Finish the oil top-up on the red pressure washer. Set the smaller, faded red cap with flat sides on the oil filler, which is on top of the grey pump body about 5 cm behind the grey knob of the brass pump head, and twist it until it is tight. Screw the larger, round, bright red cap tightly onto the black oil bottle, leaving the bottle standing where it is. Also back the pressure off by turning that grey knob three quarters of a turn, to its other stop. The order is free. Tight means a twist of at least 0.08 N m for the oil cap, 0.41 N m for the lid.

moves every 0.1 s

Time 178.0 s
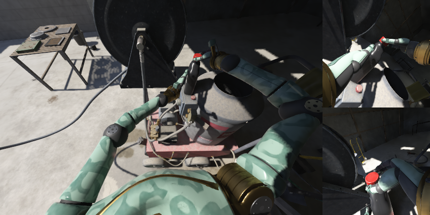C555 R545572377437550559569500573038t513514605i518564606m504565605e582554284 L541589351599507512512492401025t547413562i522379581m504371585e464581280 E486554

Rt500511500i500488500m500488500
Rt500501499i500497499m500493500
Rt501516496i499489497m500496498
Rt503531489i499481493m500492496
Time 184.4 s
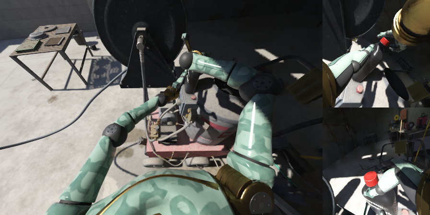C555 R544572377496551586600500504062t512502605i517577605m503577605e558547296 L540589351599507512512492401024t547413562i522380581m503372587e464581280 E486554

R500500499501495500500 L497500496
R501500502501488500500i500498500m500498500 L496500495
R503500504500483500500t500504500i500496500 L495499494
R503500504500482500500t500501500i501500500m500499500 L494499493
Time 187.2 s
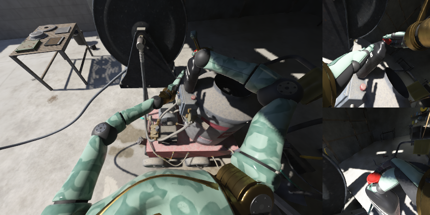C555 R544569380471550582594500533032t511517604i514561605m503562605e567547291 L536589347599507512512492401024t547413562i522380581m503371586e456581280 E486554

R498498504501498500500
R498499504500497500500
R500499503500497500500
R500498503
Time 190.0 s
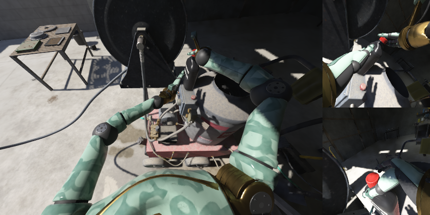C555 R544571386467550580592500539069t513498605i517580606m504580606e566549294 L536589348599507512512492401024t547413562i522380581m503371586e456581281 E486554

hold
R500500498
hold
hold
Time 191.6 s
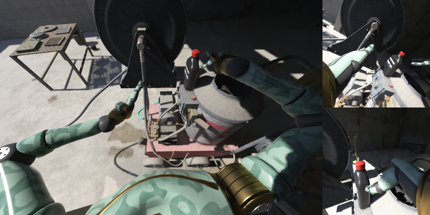C555 R550571362458571556564480574046t513513605i517570605m504572605e588554278 L487586327593518531532494405024t547413562i522380581m503371586e410572262 E486554

R501507484495485488500t500495500i500501500m500499500 L446494489499491505500
R500507484495485488500t500494500 L446495489499491506500
R500507484496486489500t500499500i500499500m500498500 L446495489499491506500e482491460
R500507485496486489500 L446494489499491506500
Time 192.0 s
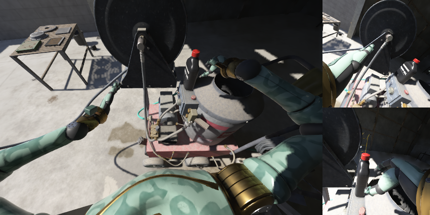C555 R550575355460582542542476587052t513507605i517571606m503572605e593558274 L464584323587526543545496411024t547413562i522380581m503371586e401567245 E486554

R499508486495485488500t500502500i500498500m500498500 L447494490500491506500
R499508489495485488500t500508500i500496500m500497500 L453495491500492505500
R499508492496486488500t500502500i500498500m500498500 L460496492500494504500
R499509495496486489500t500509499i500494499m500496499 L471497494500495503500
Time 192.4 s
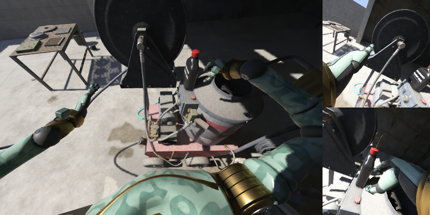C555 R550579351468591528518477596045t513512605i517568605m503569605e594559272 L447582320580531550553499415024t547413562i522380581m503371586e398564230 E486554

R500499498500501501500t500499500i501500500m501500500 L500500498500500500500
Rt500503500i500497500m500499500
R499497498502503502500m500499500 L499499497
R499499498m500498500
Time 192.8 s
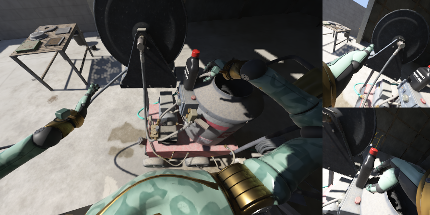C555 R550578351466589530522476595039t513515605i518565605m504567605e594559272 L447582320580531550553499415024t547413562i522380581m503371586e397564229 E486554

hold
Rt500497500i500502500m500500501
R499502498t500496500i500503500m500501500 L499502498
R499509498m500501500e498507502 L499509498e500508503
R499517498e498516502 L499517498e501517503
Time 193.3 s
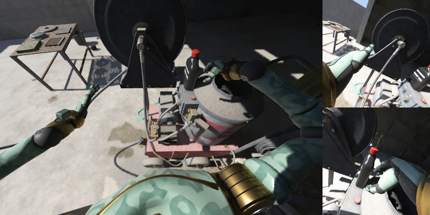C555 R550579351466589530522476595043t513512605i518567605m504567605e593559272 L447583320580532550553499415024t547413562i522380581m503371586e397565229 E486554

R498523498e498521502 L498523499e500523504
R498526499e499522502 L498527499e500524504
R499499498 L498500498
L499502498
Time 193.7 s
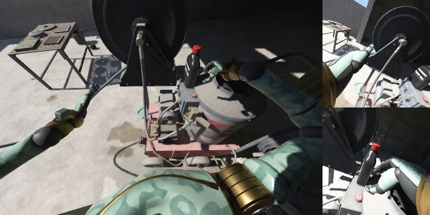C555 R550580351466589530522476595044t513511605i518568605m504567605e593559272 L447582320580531550553499415024t547413562i522380581m503371586e397565229 E486554

hold
hold
hold
R499501500499497497500t500501500i500499500 L502499505
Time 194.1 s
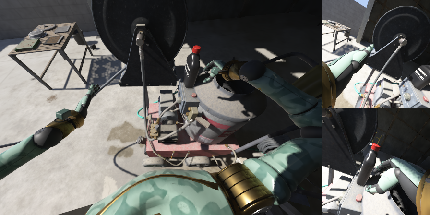C555 R550579351467589530521476595044t513511605i518568605m504567605e593559273 L447583320580531550553499415024t547413562i522380581m503371586e397565230 E486554

R498504500498493494500t500508500i500495500m500498500 L505498513500501500500
R498507501497489492500t500502500i500498500 L508497520500502501500
R499508503496487491500t500508499i500495500m500497500 L511496525
R499509503496486490500t500498500i500501500m500499500 L512496526500501501500
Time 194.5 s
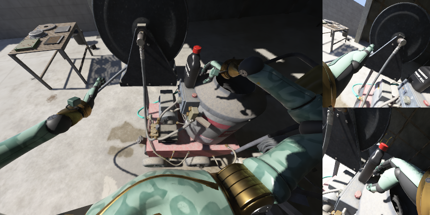C555 R550582353474595520502480598034t513517604i518563605m504565605e592557275 L451582330581532548551499414024t547413562i522380581m503371586e400562240 E486554

R499509501496486489500i500501500 L511496525500502501500
R498508500496486489500 L509496522500501501500
R497507500496486489500 L507497517500501501500
R497507501496487490500 L505498512
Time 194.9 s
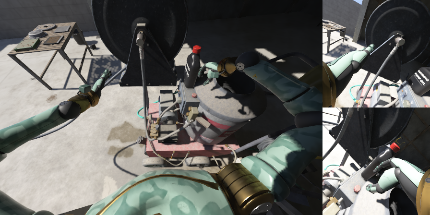C555 R549586353487599509478488597039t513514605i518565605m504565605e589554278 L455581339582534546549500413024t547413562i522380581m503371586e405558250 E486554

R497508501496487490500 L503498508
R497508500496488491500
R498506500497490492500
R498504500498493494500e492502510 L499500498
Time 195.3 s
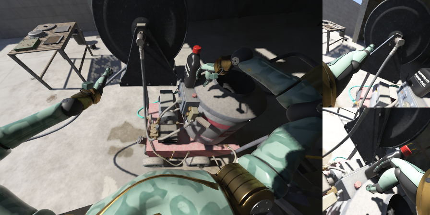C555 R549589354499600503462497592039t513514605i518565605m504565605e585552282 L456580341582534546549500413024t547413562i522380581m503371586e406557252 E486554

R499503499499495496500e495506509
hold
hold
hold
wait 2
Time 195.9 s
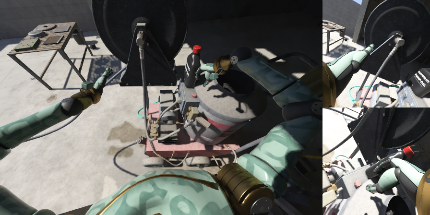C555 R549590354501600502459498591039t513514605i518565605m504565605e584554283 L456580341582534546549500413024t547413562i522380581m503371586e406557252 E486554

hold
L500501500
hold
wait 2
R499501498 L499502498
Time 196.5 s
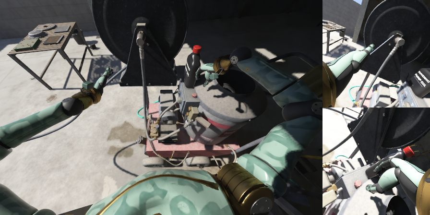C555 R549590354501600502459498591039t513514605i518565605m504565605e584554283 L456580341582534546549500413024t547413562i522380581m503371586e406557252 E486554

R499507498e497509503 L499508498e501509503
R499516498e497518503 L500516499e502517503
R499523498e497523503 L500522499e502523503
R499526499e498523503 L500526499e500526503
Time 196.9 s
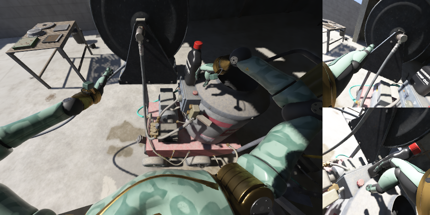C555 R549590354501600502459498591039t513514605i518565605m504565605e584554284 L456580342582534546549500413024t547413562i522380581m503371586e406558253 E486554

R500525498e498522503 L499525498e500526503
R500523498e498521503 L499523498e501524502
R499518498e497520503 L500518498e502519502
R499510498e496515503 L500511498e503511502
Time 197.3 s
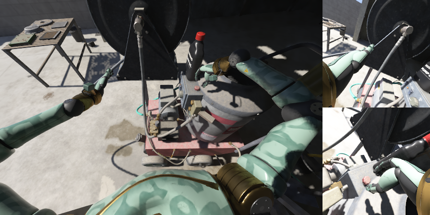C555 R549591354501600502459498591039t513514605i518565605m504565605e585554284 L456581342582534546549500413024t547413562i522380581m503371586e406559252 E486554

Le503503502
hold
hold
hold
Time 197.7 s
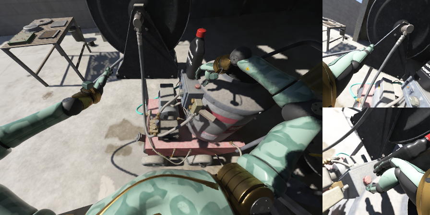C555 R549590354501600502459498591039t513514605i518565605m504565605e584554284 L456580341582534546549500413024t547413562i522380581m503371586e407557252 E486554

hold
R499503500t500501500i500499500m500499500
R499507501499500500500m499500500e497506507
R498510503m500499500e497513510
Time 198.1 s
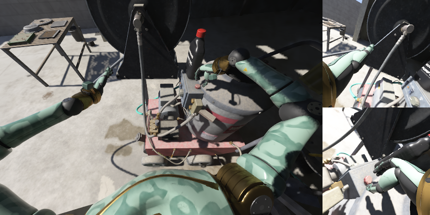C555 R549592355501600501459499591038t513514605i518564605m503565605e584555285 L456580342582534546549500413024t547413562i522380581m503371586e407557252 E486554

R498512504499499500500t500501500e497517511
R498513504e497521511
R499513503499500500500e497523510
R500512501i500499500e497518508
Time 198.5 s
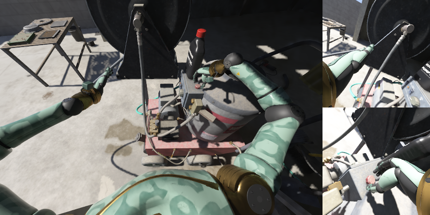C555 R548597357501600500458500591037t513515605i518564605m504564605e584564288 L456580341582534546549500413024t547413562i522380581m503371586e407557252 E486554

R500509500
R499506500
R499504500
R499502499
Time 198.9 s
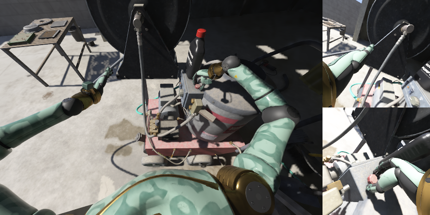C555 R549600358501600500458501591036t513515605i517563605m504564605e584566289 L456580341582534546549500413024t547413562i522380581m503371586e406557252 E486554

hold
R499500498
Rt500504500i500496500m500496500
Rt500512500i500488500m500488500
Rt500512500i500488500
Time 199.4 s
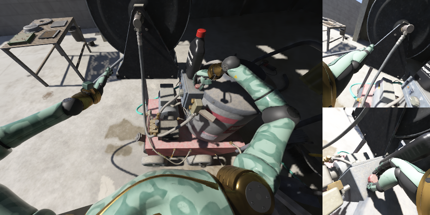C555 R548600358501600500458501591024t513521605i518557606m504557605e584566289 L456580341582534546549500413024t547413562i522380581m503371586e407557252 E486554

Rt500502500i500498500m500499500
Rt500506498i500498499m500500499
Rt501512496i500495497m500499498
Rt501513496i500492497m500496498
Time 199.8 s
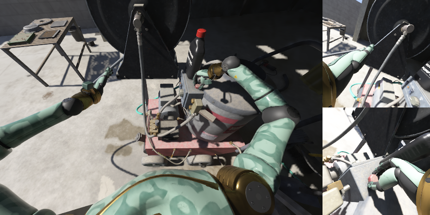C555 R548600358501600500458501591022t513523604i518556605m504558605e584566289 L456580341582534546549500413024t547413562i522380581m503371586e407557252 E486554

hold
Rt501512497i499491498m500494499
hold
hold
